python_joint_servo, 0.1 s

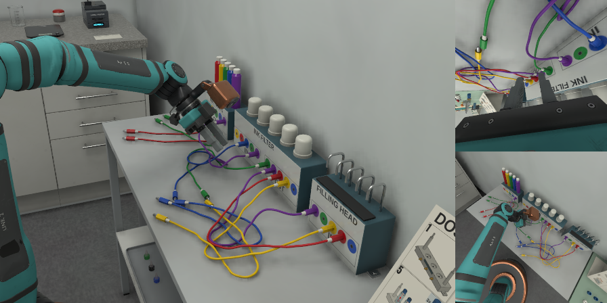R joints -36 -5 116 -48 66 97, 607 206 120, 53 -46 -71, 66 75 0, 29. Camera 240 -906 710, 29 84 -46, 95 -32 2
arm.servo_j([-0.625, -0.079, 2.018, -0.845, 1.152, 1.690])
arm.gripper.move(0.029)

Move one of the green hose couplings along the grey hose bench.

arm.servo_j([-0.645, -0.052, 2.000, -0.802, 1.324, 1.861])
